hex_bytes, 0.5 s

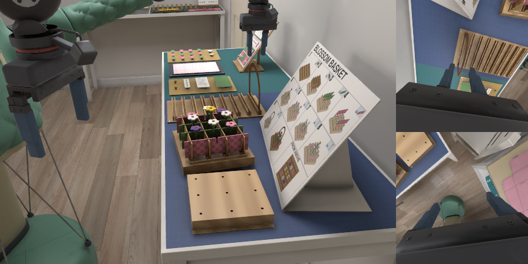R -224 249 470, 0 100 0, -26 0 -97, 110. L 186 315 1111, 0 100 -1, -99 0 -10, 35. Camera 516, -1 48 87, 100 3 0

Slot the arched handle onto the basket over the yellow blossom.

8018008018008007FF0007F37F88877FE7F1810AF0
